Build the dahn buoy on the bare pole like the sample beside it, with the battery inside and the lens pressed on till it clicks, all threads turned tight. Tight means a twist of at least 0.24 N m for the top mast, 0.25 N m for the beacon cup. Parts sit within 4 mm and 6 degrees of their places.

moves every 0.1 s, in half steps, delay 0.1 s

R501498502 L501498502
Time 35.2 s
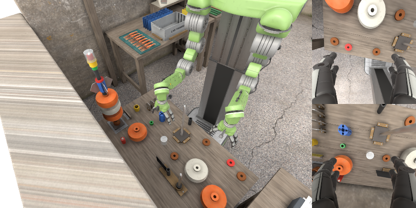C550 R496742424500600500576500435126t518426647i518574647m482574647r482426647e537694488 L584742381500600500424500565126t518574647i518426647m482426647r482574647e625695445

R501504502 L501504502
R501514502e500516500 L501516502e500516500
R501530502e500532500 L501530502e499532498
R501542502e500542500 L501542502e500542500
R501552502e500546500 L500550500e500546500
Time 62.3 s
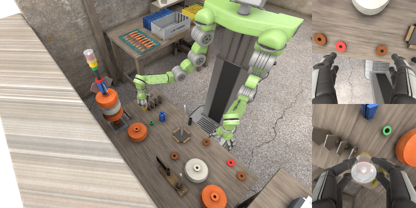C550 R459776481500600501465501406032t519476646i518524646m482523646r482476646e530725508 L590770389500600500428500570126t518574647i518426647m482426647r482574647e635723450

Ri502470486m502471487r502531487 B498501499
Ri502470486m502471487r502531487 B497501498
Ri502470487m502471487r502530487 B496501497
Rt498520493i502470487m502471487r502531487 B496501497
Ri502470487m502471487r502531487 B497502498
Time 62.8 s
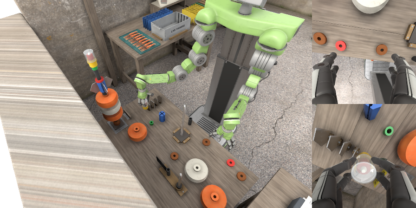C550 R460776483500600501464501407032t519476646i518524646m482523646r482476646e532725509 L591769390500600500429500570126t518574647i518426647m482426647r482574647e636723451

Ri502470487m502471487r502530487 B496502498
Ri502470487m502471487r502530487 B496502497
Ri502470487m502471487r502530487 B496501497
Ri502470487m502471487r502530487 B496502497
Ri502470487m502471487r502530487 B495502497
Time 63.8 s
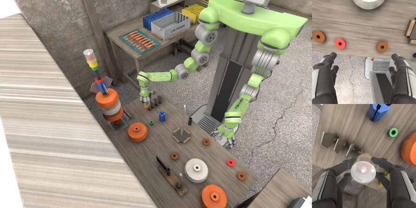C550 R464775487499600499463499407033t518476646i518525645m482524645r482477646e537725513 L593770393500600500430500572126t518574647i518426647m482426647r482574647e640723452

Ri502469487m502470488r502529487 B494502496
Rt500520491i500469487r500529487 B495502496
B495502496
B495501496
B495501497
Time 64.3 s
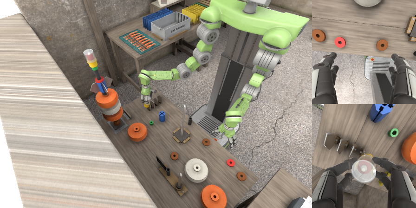C550 R466775490497600497462497408033t519478646i518527646m482528645r482480646e539725515 L594770394500600500431500573126t518574647i518426647m482426647r482574647e641723453

B496502497
B496502497
B496501497
B496501498
B497501498
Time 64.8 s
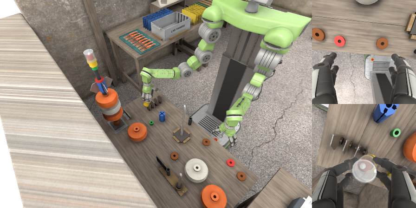C550 R468772493496600497461496408033t519479645i518528646m482530645r482481646e542725518 L596769396500600500432500573126t518574647i518426647m482426647r482574647e643723454

B498501498
B498501498
B498501499
B498501499
hold
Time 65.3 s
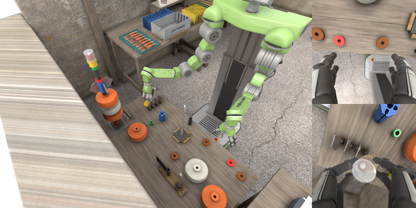C550 R469773494496600497460495408034t519479645i518529646m482530645r482481645e543725519 L596770396500600500432500574126t518574647i518426647m482426647r482574647e644723454

hold
B499500500
B499500499
B498501498
B497501498
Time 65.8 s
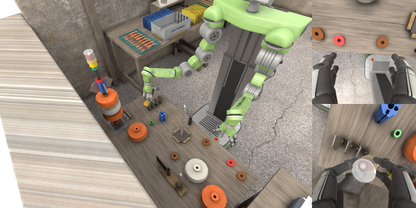C550 R469773494496600496460495408034t519479645i518529646m482531646r482481645e544725519 L596770396500600500433500574126t518574647i518426647m482426647r482574647e644723455

B495502497
B494502496
B493503495
B492503494
B491504494
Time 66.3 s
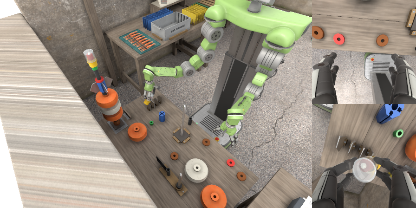C550 R472772498494600496459493409035t519479645i518530646m482535645r482483645e548725522 L598770398500600500434500575126t518574647i518426647m482426647r482574647e647723456

B491504494
B491504494
B490503494
B491503495
B492504495
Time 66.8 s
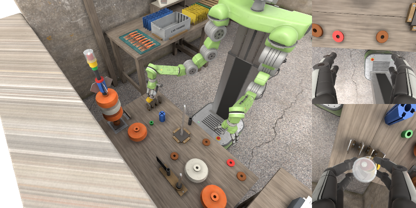C550 R477773505495600498456496410035t519479645i518530646m482533646r482483644e553725525 L601769401500600500436500576126t518574647i518426647m482426647r482574647e651723457

B492504494
B492503495
B494502497
B496502498
R498502501501500497500 B497501498
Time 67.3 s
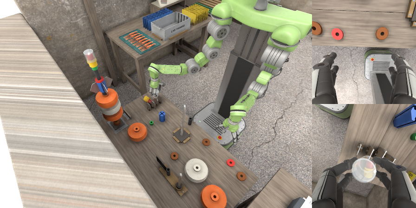C550 R483775509500600500455500411033t519478645i518528646m482530647r482481645e557725528 L603769403500600500437500578126t518574647i518426647m482426647r482574647e654723458

Re500492500
hold
R503498501i500467487m500465486r500526489
hold
hold
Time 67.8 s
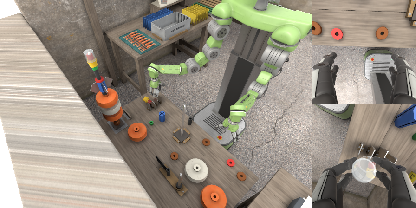C550 R483776510501600501454501411033t519478645i518528646m482530647r482480645e557724528 L603769403500600500437500578126t518574647i518426647m482426647r482574647e654723458

hold
hold
hold
hold
hold
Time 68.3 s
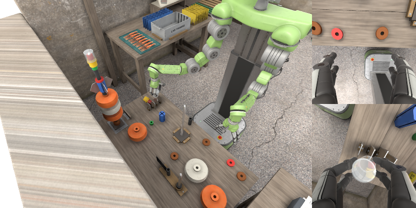C550 R483776510501600501454501411033t519478645i518528646m482530647r482480645e557724528 L603769403500600500437500578126t518574647i518426647m482426647r482574647e654723458

hold
hold
R473494480500514500500
R445494454500530500500
R426506438499542503500
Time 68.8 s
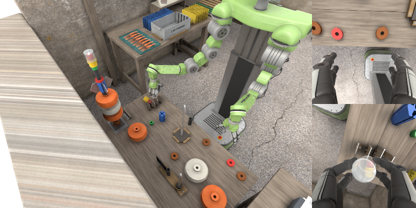C550 R477775505501600501445501416033t519478645i518528646m482530647r482480645e550721525 L603769403500600500437500578126t518574647i518426647m482426647r482574647e654723458

R426524433499548503500
R440536447499542503500
R461542463499528503500
R483530483499516503500
Rt499517493i500472490m500470487r500528487
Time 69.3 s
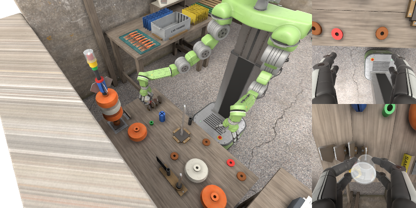C550 R463781494500600500423501436031t519478645i518525644m482526647r482478645e536713518 L603769403500600500437500578126t518574647i518426647m482426647r482574647e654723458

R504520500
hold
hold
R504540500t499516495r500526490
R504560499t499514496i500476493m500474490r500523492
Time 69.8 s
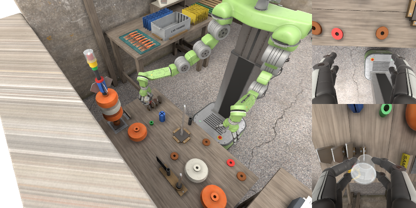C550 R462783493500600499422499437030t519478644i518525644m482525647r482477645e534711517 L603769403500600500437500578126t518574647i518426647m482426647r482574647e654723458

R508566499t499511497i500479494m500477491r500520494
R511558500t499510497i500480495m500478492r500519494
R514548503t499510498i500481496m500479492r500517495
Rt499510498i500481496m500480493r500516495
Ri500482497m500481493
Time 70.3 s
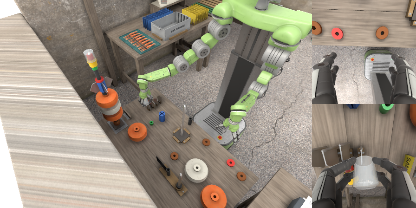C550 R461788493500600498422499437035t519476644i518526644m482526647r482477645e532710517 L603769403499600500437500578126t518574647i518426647m482426647r482574647e654723458

Rt499510498i500483497r500515495
R514532503504498500500m500482494r500515496
R513510501t499509499
R513482500504492500500i500484498
R516460486505464502500m500483494
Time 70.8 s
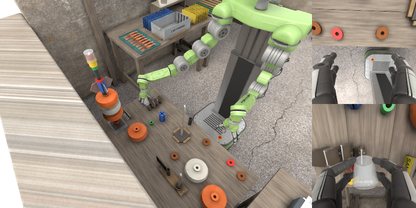C550 R462786492501600499424500435035t519475646i518526645m482525647r482476645e534712517 L603770403500600500437500578126t518574647i518426647m482426647r482574647e654723458

R521442469503432503500t499510497r500515496
R530438459503412501500
R535440455503404501500
R534446453502402499500
R535452455502402499500m500485495
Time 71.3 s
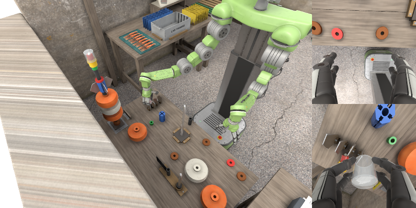C550 R469771482499600501492501400035t519475646i518526646m482525647r482476645e540712513 L603769403500600500437500578126t518574647i518426647m482426647r482574647e654723458

R538458458501402497500
R545464460503400497500
R549472460503400497500
R553482459501402497500
R555490458500402496500
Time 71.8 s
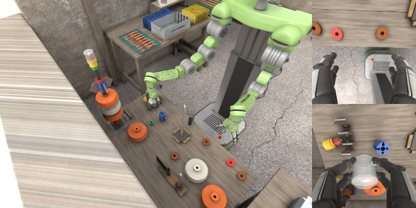C550 R481763470499600501575502433035t519475646i518526646m482525647r482476645e547711509 L603769403500600500437500578126t518574647i518426647m482426647r482574647e654723458

R557496458500402496500
R559502457500400496500
R563506456500400496500e532492488 Le499502498
R564508455499402496500
R564514455499404496500i500484495r500514496
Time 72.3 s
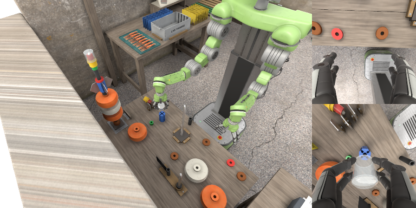C550 R497764458501600502598499520035t519475646i518526646m482525647r482476645e556710506 L603769403500600500437500578126t518574647i518426647m482426647r482574647e654723458

R555522463500416496500
R540524470499434496500
R522518485499464496500
R508506497499488498500
hold
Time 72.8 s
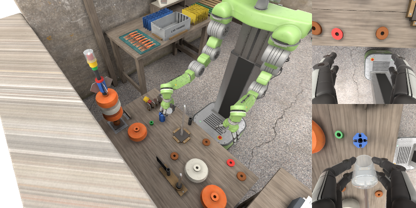C550 R506769452503600503577496564035t519475646i518526646m482525647r482476645e559711503 L603770403500600500437500578126t518574647i518426647m482426647r482574647e654723458

Rt499511496m500486495
R505502502498506501500
R520518508496526506500
R536536517492550512500
R544546522488566513500
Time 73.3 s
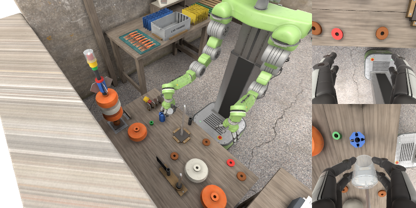C550 R510773453499600499588501548034t519475646i518526646m482525647r482476645e565717508 L603770403500600500437500578126t518574647i518426647m482426647r482574647e654723458

R548548525483576513500
R544548526480578509500
R539546526477578508500
R538546527477578506500
R536548527476576505500i500483495m500486496r500514497
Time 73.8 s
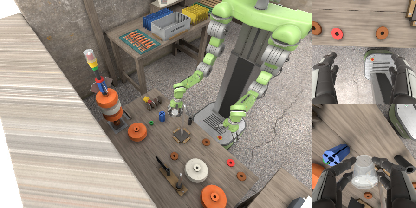C550 R521785459485598487597512477034t519475646i518526646m482525647r482476645e582730524 L603769403500600500437500578126t518574647i518426647m482426647r482574647e654723458

R535552525473574501500
R534554522470570500500
R528556519472562500500
R520550514476552498500
R509530507485530499500
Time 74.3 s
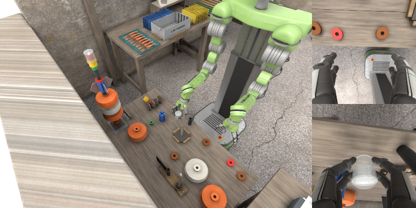C550 R528800464473593477566500425034t519475646i518526646m482525647r482476646e594735537 L603769403500600500437500578126t518574647i518426647m482426647r482574647e654723458

R504510505
R501500502500502500500
hold
hold
R501504502499500503500
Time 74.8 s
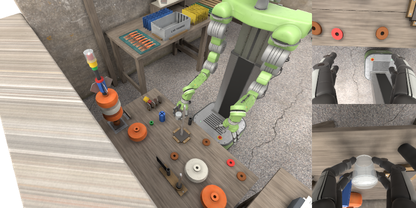C550 R528801464472593476562499422034t519475646i518526646m482525647r482476646e595736538 L603770403500600500437500578126t518574647i518426647m482426647r482574647e654723458

R501510502
R503510501
R503506501
hold
hold
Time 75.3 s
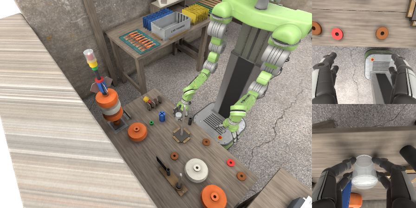C550 R528803464471593476562499422034t519475646i518526646m482525647r482476646e595736539 L603770403500600500437500578126t518574647i518426647m482426647r482574647e654723458

hold
Rt499506499i500491498m500493499r500507499
Rt500501500i500499500m500499500r500501500
Rt500499500i500501500m500501500r500499500
Rt500498500i500501500m500502500r500499500
Rt500498500i500501500r500498500
Rt500497500i500502500m500503500r500498500
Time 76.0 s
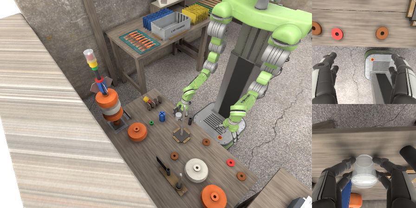C550 R528803464471593476562499422039t520473646i518528646m482527647r482474646e595736539 L603770403500600500437500578126t518574647i518426647m482426647r482574647e654723458

Rt500492500i500509500m500510499r500491500
Rt499492500i500509500m500508499r500491500
Ri500505500r500493500
hold
hold
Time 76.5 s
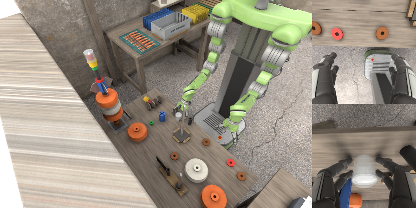C550 R528803464471593476562499422055t519465646i518536646m482536646r482465646e595736539 L603770403500600500437500578126t518574647i518426647m482426647r482574647e654723458

hold
R501478502
R501454502
R500434500
R500428500
R500452500
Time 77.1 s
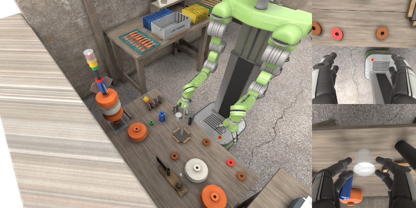C550 R528793464471593475562499422056t519464646i518536646m482536646r482464646e596734539 L603769403500600500437500578126t518574647i518426647m482426647r482574647e654723458

R500482500
hold
hold
hold
R478478515497518492500t500503500i500498500m500497500r500503500
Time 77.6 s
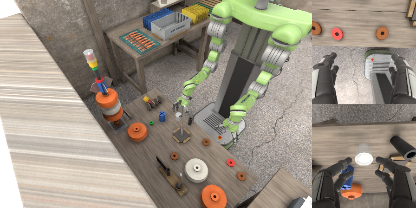C550 R528789464471593476562499422056t519464646i518536646m482536646r482464646e595734539 L603770403500600500437500578126t518574647i518426647m482426647r482574647e654723458

R448458528496540482500t500508500i500492500m500492500r500508500
R423452539495558476500t500512500i500488500m500488500r500512500
R407458549496572472500t500512500i500489500m500488500r500512500
R399468554496580472500t500512500i500489500m500488500r500511500
R397478557498582471500t500501500i500499500m500499500r500501500
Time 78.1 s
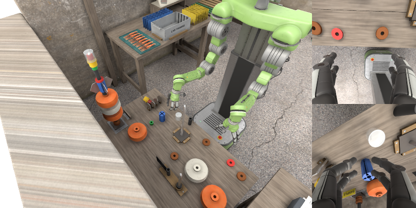C550 R508779475481597484510486401028t519479646i518523646m482522647r482478646e582731529 L603770403500600500437500578126t518574647i518426647m482426647r482574647e654723458

R397490561501584474500t500504499i500493499m500493499r500506499
R398498563504582477500t500502500i500499500m500498500r500502500
R400508564508580480500t500504500i500496500m500495500r500504500
R406518562508576482500i500497501r500503501
R423526552508562486500t499500500i500500501m500499500r500501500
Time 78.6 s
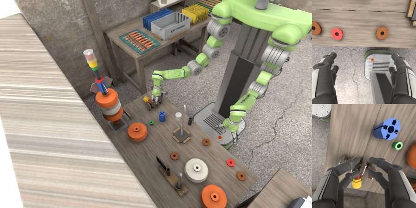C550 R481780493497600497437495423019t519483646i518518646m482517646r482482646e555723522 L603769403500600500437500578126t518574647i518426647m482426647r482574647e654723458

R445530537506544493500t500505499i500494498m500493498r500507498
R473520520504522499500t500501500i500498500m500499500r500501500
Rt500503500i500494499m500496499r500505499
R502498499501500502500t500498501i500501501m500502501r500498501
Rm500502501
